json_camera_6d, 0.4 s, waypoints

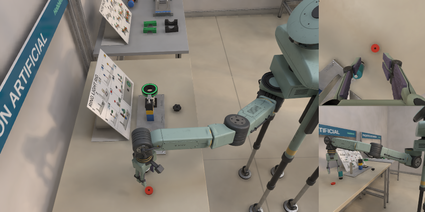R -51 282 1115, 4 66 75, -62 60 -50, 58. Camera 1979, -4 -67 -74
{"arm": {"position": [-0.051, 0.282, 1.115], "rotation": [0.782, 0.445, -0.437, -0.622, 0.602, -0.500], "gripper": 0.058}}

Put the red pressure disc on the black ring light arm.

{"arm": {"position": [-0.047, 0.353, 1.167], "rotation": [0.881, 0.327, -0.341, -0.471, 0.670, -0.575], "gripper": 0.058}}
